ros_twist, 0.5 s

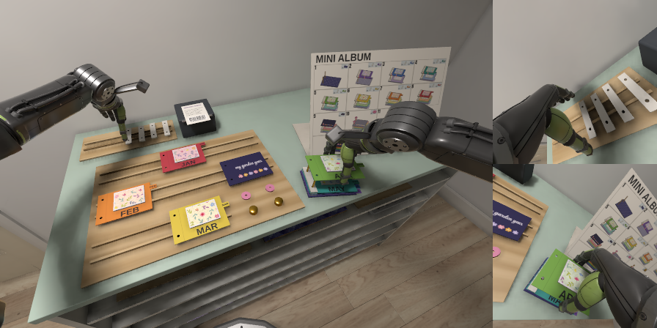R 511 -185 872, 0 0 -100, 99 16 0, 86, tips 15 -2 125, 24 98 126, 6 98 125, -10 42 56, -22 42 51. L 636 467 855, -4 10 -99, -85 -52 -2, 96, tips 15 12 123, 21 -105 125, 4 -106 125, -12 -107 122, -27 -101 104. Base. Head 6 46. Camera 103 9 1274, 69 7 -72, 10 -100 0

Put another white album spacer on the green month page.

right_twist: {linear: {x: 0.001, y: 0.001, z: -0.023}, angular: {x: 0.00, y: 0.01, z: 0.00}}
right_gripper: {position: 0.071}
right_thumb: {thumb_x: 0.000, thumb_y: 0.000, thumb_z: 0.000}
right_index: {index_x: 0.000, index_y: 0.000, index_z: 0.000}
right_middle: {middle_x: 0.000, middle_y: 0.000, middle_z: 0.000}
right_ring: {ring_x: 0.000, ring_y: 0.000, ring_z: 0.000}
right_little: {little_x: 0.000, little_y: 0.000, little_z: 0.000}
left_twist: {linear: {x: 0.000, y: 0.000, z: 0.000}, angular: {x: 0.00, y: 0.00, z: 0.00}}
left_gripper: {position: 0.096}
left_thumb: {thumb_x: 0.000, thumb_y: 0.000, thumb_z: 0.000}
left_index: {index_x: 0.000, index_y: 0.000, index_z: 0.000}
left_middle: {middle_x: 0.000, middle_y: 0.000, middle_z: 0.000}
left_ring: {ring_x: 0.000, ring_y: 0.000, ring_z: 0.000}
left_little: {little_x: 0.000, little_y: 0.000, little_z: 0.000}
cmd_vel: {linear: {x: 0.000, y: 0.000}, angular: {z: 0.000}}
head: {pan: 0.00, tilt: 0.00}
